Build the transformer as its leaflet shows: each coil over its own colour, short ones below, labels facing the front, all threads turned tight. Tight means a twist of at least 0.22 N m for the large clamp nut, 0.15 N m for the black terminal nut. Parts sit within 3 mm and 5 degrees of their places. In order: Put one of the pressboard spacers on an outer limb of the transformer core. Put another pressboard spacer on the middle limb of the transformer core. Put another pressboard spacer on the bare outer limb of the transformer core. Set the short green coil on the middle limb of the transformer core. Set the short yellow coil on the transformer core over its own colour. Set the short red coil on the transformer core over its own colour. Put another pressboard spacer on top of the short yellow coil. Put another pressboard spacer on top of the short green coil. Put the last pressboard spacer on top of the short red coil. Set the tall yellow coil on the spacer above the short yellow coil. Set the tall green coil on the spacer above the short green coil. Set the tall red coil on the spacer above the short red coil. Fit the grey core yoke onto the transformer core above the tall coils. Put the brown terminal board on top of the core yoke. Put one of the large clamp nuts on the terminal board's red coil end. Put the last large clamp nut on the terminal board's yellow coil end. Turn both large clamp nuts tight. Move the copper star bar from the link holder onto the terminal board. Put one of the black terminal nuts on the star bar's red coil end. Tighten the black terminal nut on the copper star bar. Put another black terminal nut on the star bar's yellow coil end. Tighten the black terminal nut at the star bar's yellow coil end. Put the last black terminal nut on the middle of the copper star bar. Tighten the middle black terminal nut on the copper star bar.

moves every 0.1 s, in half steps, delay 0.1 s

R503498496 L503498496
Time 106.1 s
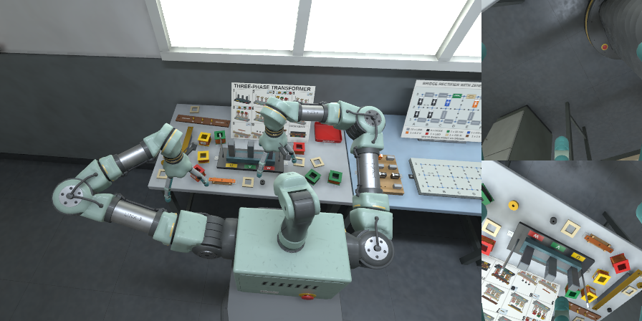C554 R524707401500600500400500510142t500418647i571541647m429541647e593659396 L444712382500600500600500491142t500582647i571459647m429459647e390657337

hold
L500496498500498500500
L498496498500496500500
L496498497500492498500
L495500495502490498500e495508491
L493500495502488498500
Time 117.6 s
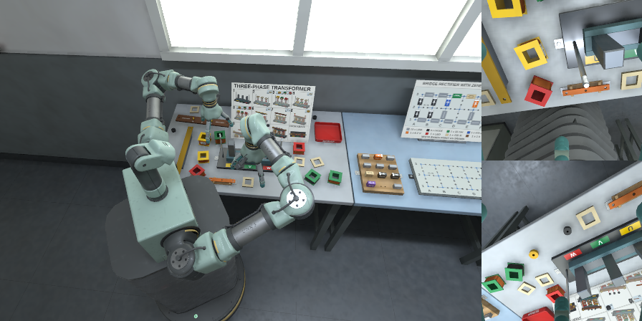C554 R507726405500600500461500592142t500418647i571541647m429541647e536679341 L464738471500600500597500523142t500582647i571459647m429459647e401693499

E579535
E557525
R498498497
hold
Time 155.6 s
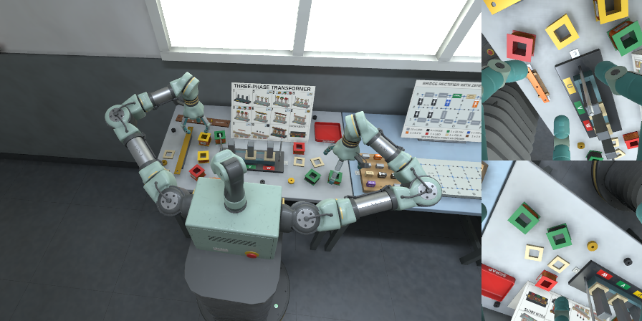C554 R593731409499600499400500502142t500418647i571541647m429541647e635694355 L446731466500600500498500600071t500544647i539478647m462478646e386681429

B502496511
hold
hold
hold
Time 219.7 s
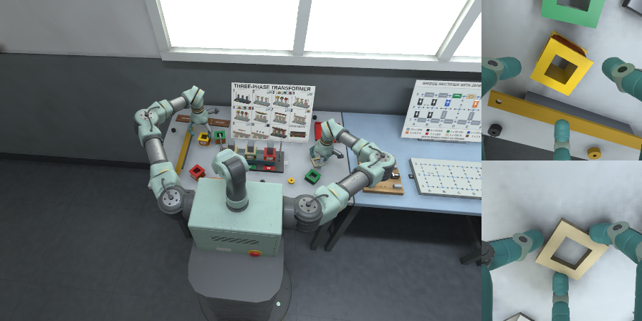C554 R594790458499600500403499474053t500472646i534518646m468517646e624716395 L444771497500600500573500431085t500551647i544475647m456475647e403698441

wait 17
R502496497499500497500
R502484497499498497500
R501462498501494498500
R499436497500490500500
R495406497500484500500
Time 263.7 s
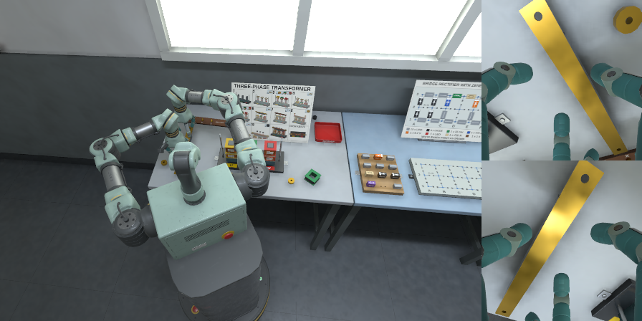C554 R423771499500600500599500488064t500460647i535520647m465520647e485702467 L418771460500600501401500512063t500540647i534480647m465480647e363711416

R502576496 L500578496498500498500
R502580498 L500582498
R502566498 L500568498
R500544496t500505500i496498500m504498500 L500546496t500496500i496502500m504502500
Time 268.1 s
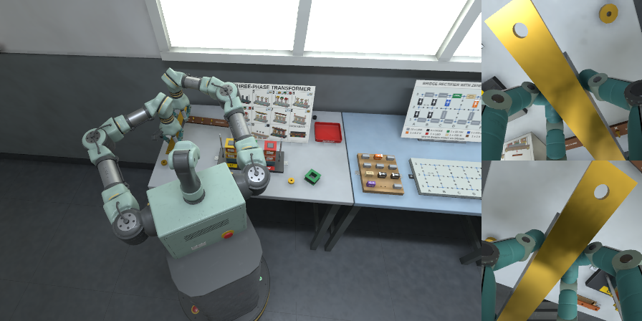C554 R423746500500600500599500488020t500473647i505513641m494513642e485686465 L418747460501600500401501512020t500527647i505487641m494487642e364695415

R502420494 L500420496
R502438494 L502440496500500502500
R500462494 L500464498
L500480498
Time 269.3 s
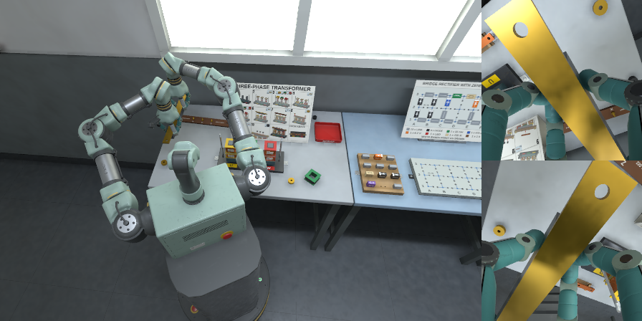C554 R427731500500600500599500485020t500473647i505513641m494512642e485677461 L420731461500600500401500515020t500527647i505487641m494487642e367683416

B502504454
B502505445
B502505437
B503505431
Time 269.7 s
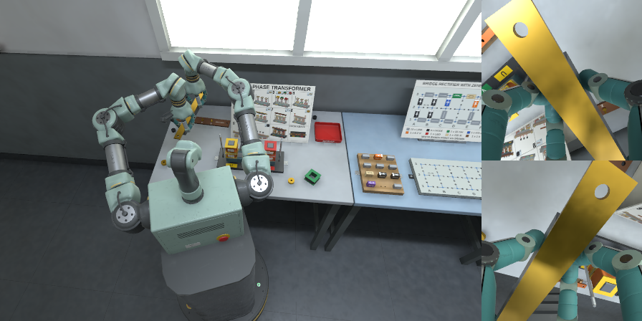C554 R448731504500600500596500470020t500473647i505513641m494513642e498677457 L436731466500600499404500530020t500527647i505487641m494487642e375683428

B503506426
B503507423
R500492494 B503507421
B504506421
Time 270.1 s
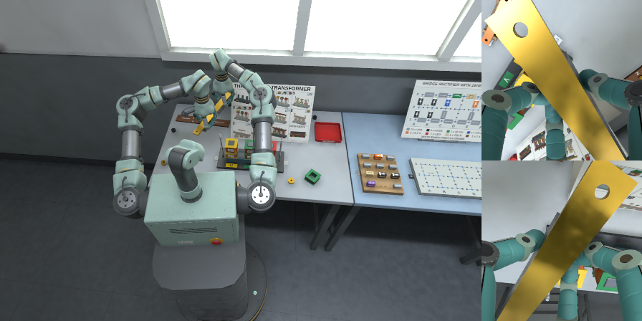C554 R480731504500600500586500450020t500473647i505513641m494513642e518677447 L460731470500600499414500550020t500527647i505487641m494487642e392683445

B504506422
B503506425
B502506429
B502505435
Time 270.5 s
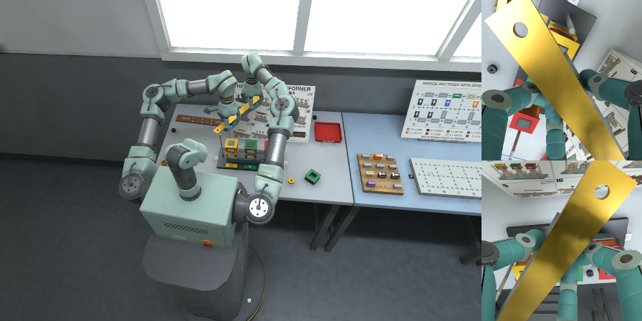C554 R513731496500600500573500431020t500473647i505513641m494513642e536677431 L485731468500600499428500569020t500527647i505487641m494487642e413683460

B502505442
B502504451
B502504460
B502503470
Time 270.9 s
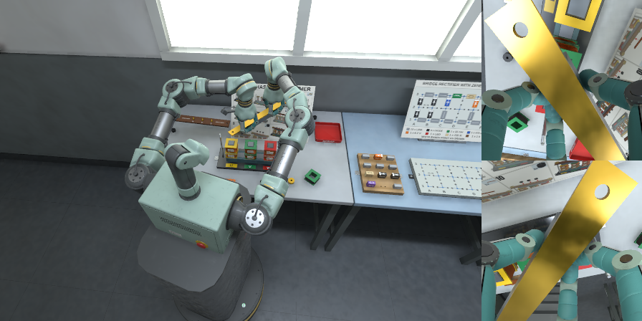C554 R534731485500600500560500420020t500473647i505513641m494513642e547677417 L502731462500600500440500580020t500527647i505487641m494487642e431683467

B501502481
B500500492
hold
hold
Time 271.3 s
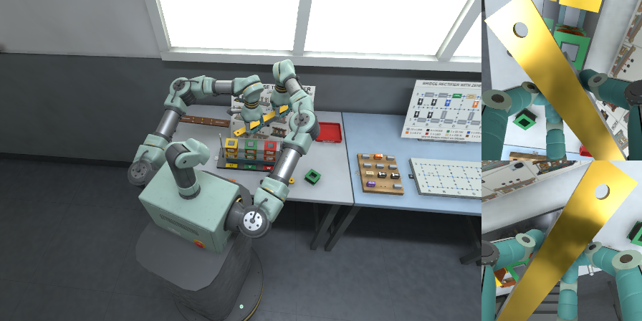C554 R540731482500600500556500417020t500473647i505513641m494513642e551677412 L507731460500600500444500583020t500527647i505487641m494487642e438683468

hold
hold
R501478490500504500500 L497478497500504500500
R501466482500510500500 L494466495500510500500
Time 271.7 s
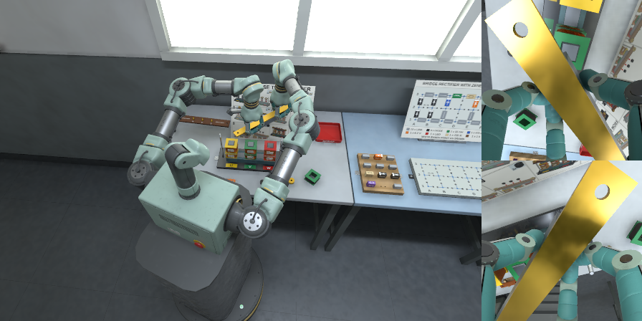C554 R540731482500600500556500417020t500473647i505513641m494512642e551677412 L507731460500600500444500583020t500527647i505487641m494487642e438683468

R493460463501518499500 L481460488500518500500
R481468450500524500500 L467470480500524500500
R473482447501528501500 L456484483501528499500
R469498451501532501500 L452498493501532499500
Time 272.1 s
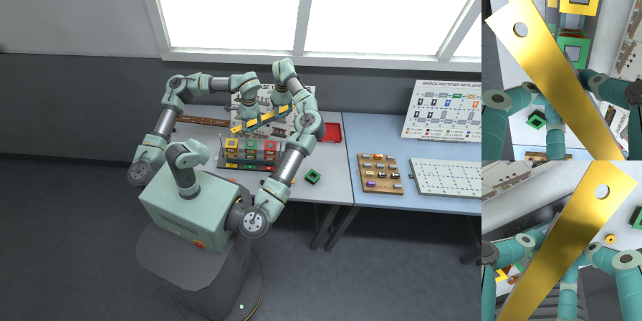C554 R539726476501600500546500411020t500473647i505513641m494513642e554673408 L503726458500600499454501589020t500527647i505487641m494487642e436679468

R469508460500534500500 L452508504500534500500
R469512466499534501500 L456514511500534500500
R469514468499534501500 L459516514500534500500
R469516466500534500500 L459516514501534501500
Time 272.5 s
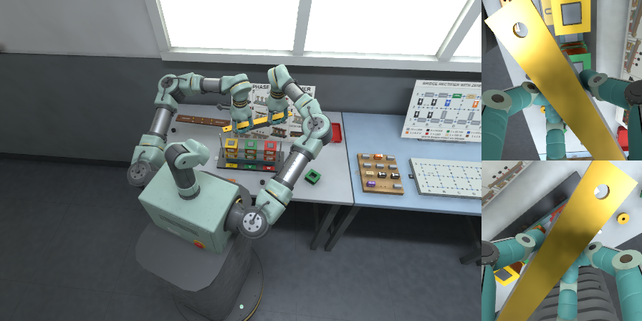C554 R534728469500600500526500403020t500473647i505513641m494513642e559674404 L495729459500600500475501597020t500527647i505487641m494487642e428680471

R469520466500534500500 L462518514501534501500
R469526466501534501500 L466524512500534500500
R472534465501534501500 L471534511500532500500
R475542465500530500500 L476542508500530500500
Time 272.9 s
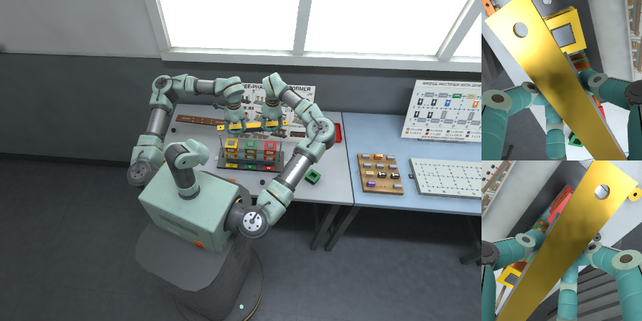C554 R528734463500600500504500400020t500473647i505513641m494512642e563677402 L489734462500600499497501600020t500527647i505487641m494487642e420683473

R482540472500524500500 L485540505500524500500
R488534478500518500500 L492532500501518499500
R494516486 L496518499
R497502492
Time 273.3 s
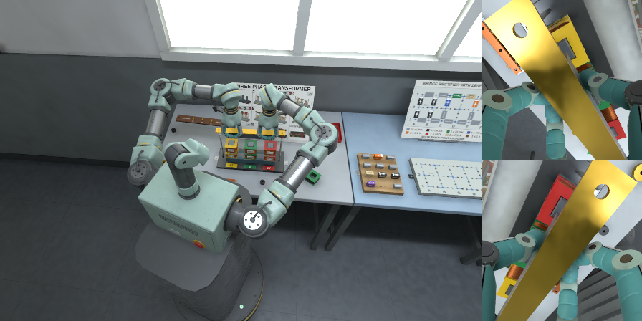C554 R525742459500600500489500401020t500473647i505513641m494513642e566683402 L486742464500600500512500599020t500527647i505487641m494487642e417688474

hold
R498492496
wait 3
R498494496 L500492494501500501500
hold
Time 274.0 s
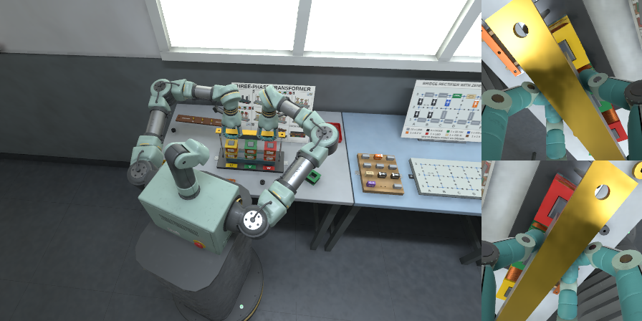C554 R525743459500600500488500401020t500473647i505513641m494512642e567683402 L486743464500600500512500599020t500527647i505487641m494487642e416689475

R498494496 L501492496
hold
hold
hold
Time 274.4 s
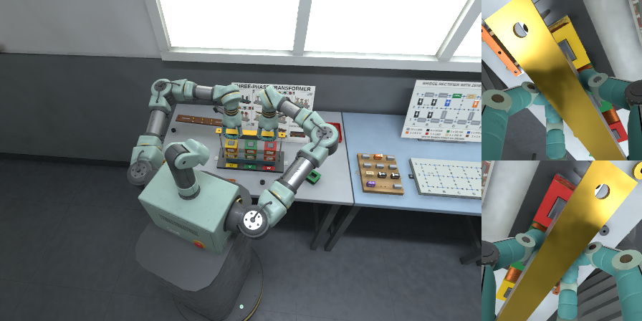C554 R525743459500600500488500401020t500473647i505513641m494512642e567684402 L486743464499600500512500599020t500527647i505487641m494487642e417688475

R498494496503500500500 L500494494501500499500
R498498496506500500500 L500496494504500498500
R498500496 L500500494
R498504496506500500500 L500504494506500500500
R498506496506500500500 L500508494506498500500
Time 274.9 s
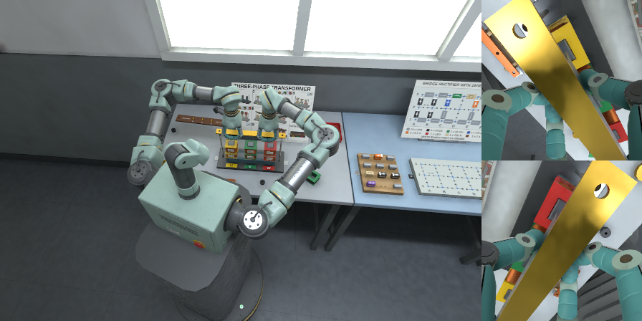C554 R526744458500600502488502401020t500473647i505513641m494513642e568684401 L486744463500600502512498599020t500527647i505487641m494487642e417688475

R498508496506500500500 L501508496507498498500
R498504496 L501504496
R497502497 L498502496
R497500497 L498502496
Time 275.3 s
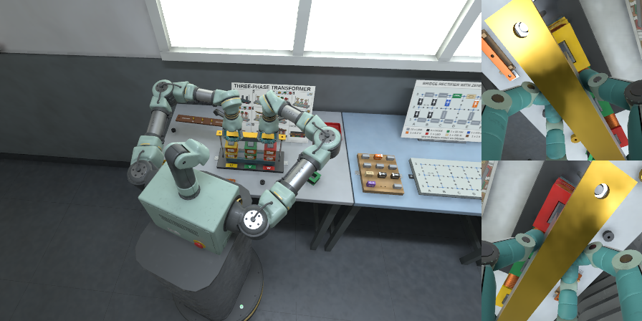C554 R526747458501600504488504401020t500473647i505513641m494513642e569686400 L487747463500600505511495599020t500527647i505487641m494487642e418690475

R497502497 L499502499
R497502497 L500502497
R497500497 L500500497
hold
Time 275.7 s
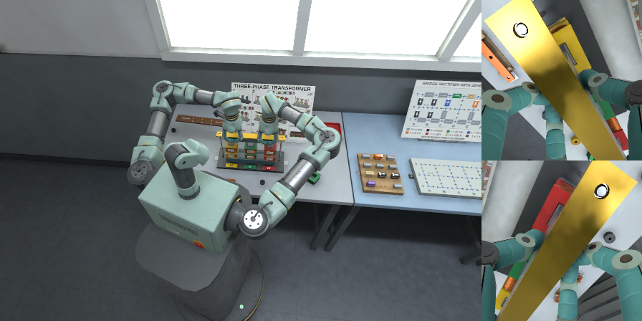C554 R526749459501600505488505401020t500473647i505513641m494513642e569687400 L486749463500600505511495599020t500527647i505487641m494487642e418691475

hold
hold
R497498494 L500498497
R497504494 L500502497500502500500
R497508497 L500508497
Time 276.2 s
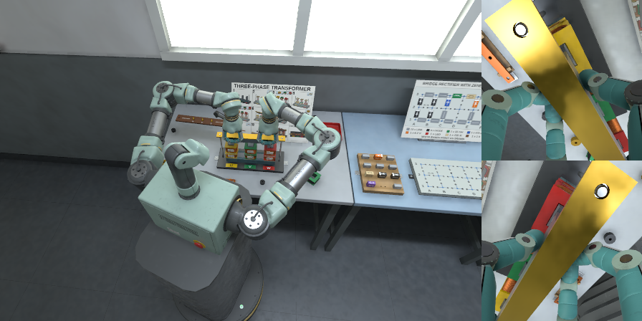C554 R526749458501600505488505401020t500473647i505513641m494513642e570688400 L487749463500600505511495599020t500527647i505487641m494487642e418692475

R497508497 L500508497
R497508497 L498508496
R497506497 L498506496
hold
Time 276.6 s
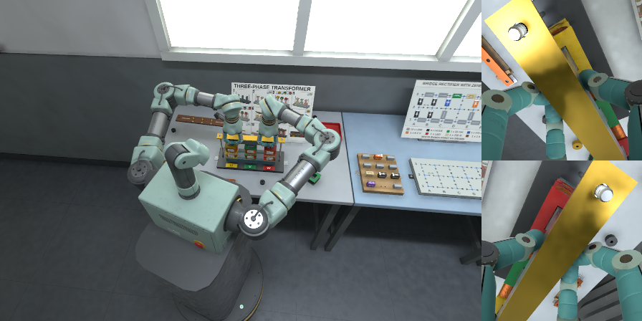C554 R526752458500600504488504401020t500473647i505513641m494513642e570690401 L486752463500600505512495599020t500527647i505487641m494487642e418693476

hold
hold
R498498496 L500496497
R498502496 L500502497
R498504496 L500504497
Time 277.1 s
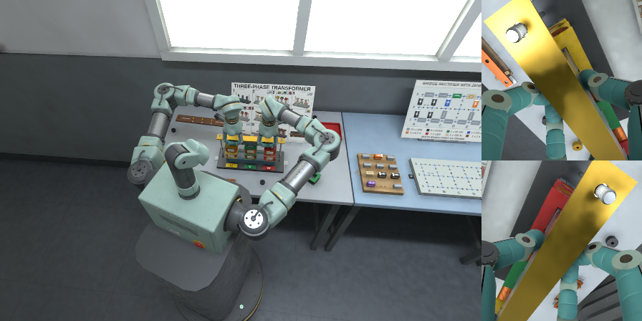C554 R526754458501600505488505401020t500473647i505513641m494513642e570691401 L487753463500600505512495599020t500527647i505487641m494487642e418694476

R497508497t500534481i480481481m521481480 L498508496t500472487i484517486m517517486
Rt500525487i489486489m512486488 L498504496t500490497i494506496m506506496
Rt500505496i508498501m492498500 Lt500501500i501500500m499500500
Rt500491499i524507505m476507505 Lt500502500i502499500m498499500
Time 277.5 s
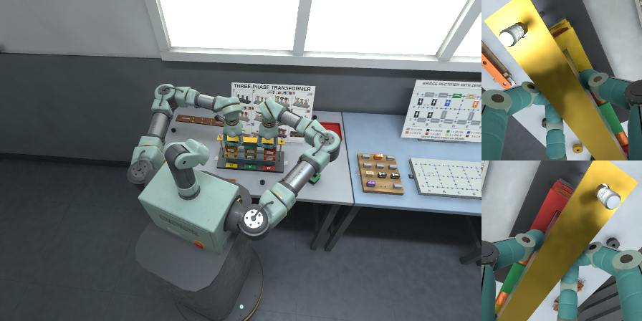C554 R526755458500600505488505401020t500473647i505513641m494513641e570692401 L487755463500600505512495599021t500528647i505487642m494487642e418696476

Rt500489500i528509506m473509506 Lt500503499i502499500m497499500
Rt500489501i528508505m472508505 Lt500503499i503498500m497498500
R500498497499500499500t500495500i513503501m488503501 Lt500511499i519493503m482494503
Rt500499500i503499500m497499500 L499498499i522494504m479495504
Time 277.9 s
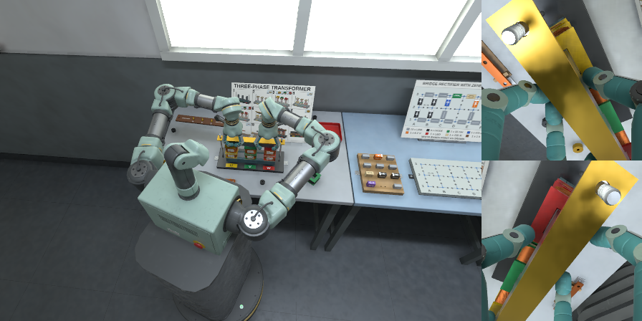C554 R525755458500600505488505401062t500461647i534520647m466520647e570692401 L487755463500600505512495599029t500532647i508485642m490485642e418696476

Rt500501500i498498500m502498500 Lt500505500i520496504m481496503
Lt500499500i511499502m489499502
Rm502499500 Li506500501
Ri499500500
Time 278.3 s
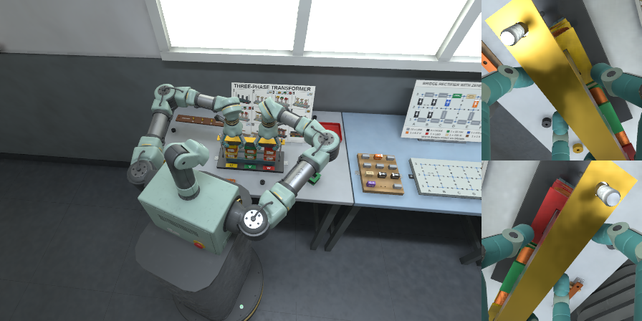C554 R526755458501600504488504401061t500462647i534519647m466519647e570692401 L487755463500600505512495599058t500539647i530481646m469481646e418696476

R499498499
Lm499500500
hold
L499496499
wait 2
R500480497 L499480499
R500458497 L499460499499500499500
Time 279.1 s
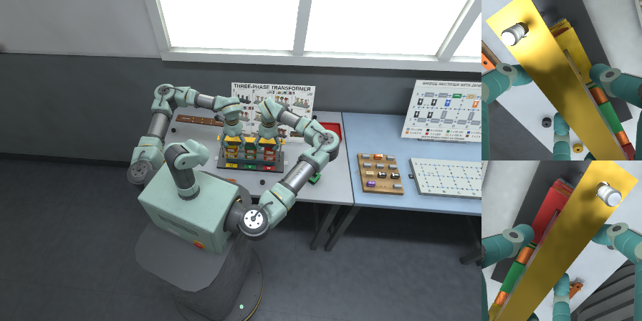C554 R526755458501600504488504401060t500462647i533519647m467519647e570692401 L487755463500600505512495599059t500538647i532481646m468481647e418696476

R500424497 L497426497
R501404496497500500500 L494406495497500500500
R514402488 L481402493497500500500
R530418479496500502500 L461416488496500502500
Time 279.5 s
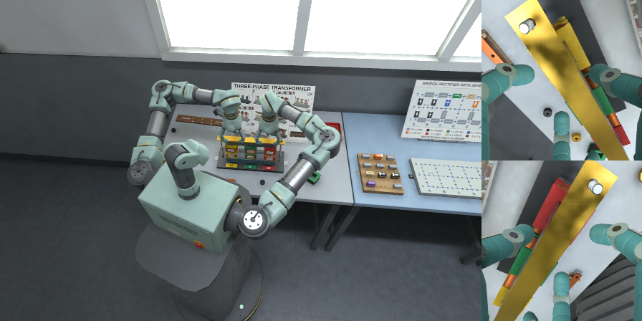C554 R526744458501600504488504401060t500462647i533519647m467519647e569684400 L486744463501600504512496599059t500538647i532481646m468481647e417688475

R560446466496500502500 L432442482496500502500
R581468458 L413466476496500502500
R582484456497500500500 L412482477
R565490463 L426488480497500500500
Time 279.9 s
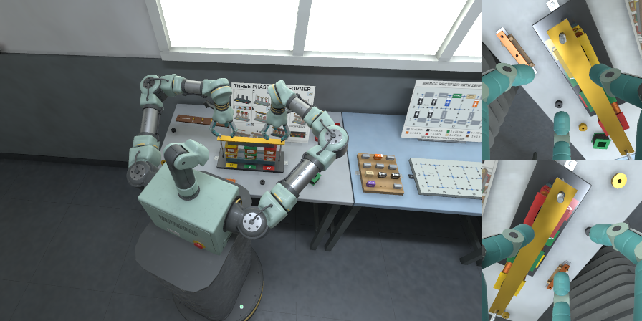C554 R536733453500600502488502401060t500462647i533519647m467519647e573677392 L475732461500600501512498599059t500538647i532481646m467481647e407681473

R538492478 L454492487
R515496490
hold
hold
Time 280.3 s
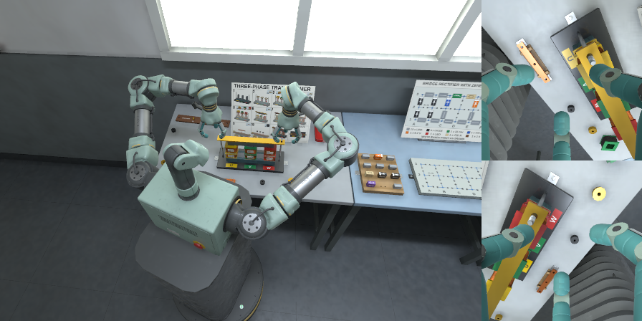C554 R544731448500600501489501401060t500462647i533519647m467519647e577677386 L466731458501600500512500599059t500538647i532481646m467481647e397682473

hold
Li501500500
Lt500506502i506497502m494497502
Lt500521504i518490504m482490504
